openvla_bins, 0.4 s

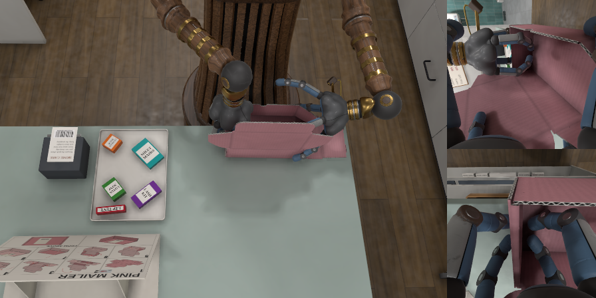R 15 -52 1304, -7 49 87, 72 63 -30, 34, tips 0 -29 174, 25 2 173, 2 25 174, -26 -3 174. L 191 -89 1229, -94 12 32, 26 -38 89, 195, tips 0 120 172, 115 0 174, 1 -117 173, -127 -2 167. Base. Camera 2040, 4 -40 -92

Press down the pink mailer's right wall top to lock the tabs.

128 125 122 127 131 127 74 128 127 129 130 128 129 127 130 129 127 128 129 128 128 128 128 128 128 255 128 127 130 128 128 129 127 124 128 127 130 129 128 128 128
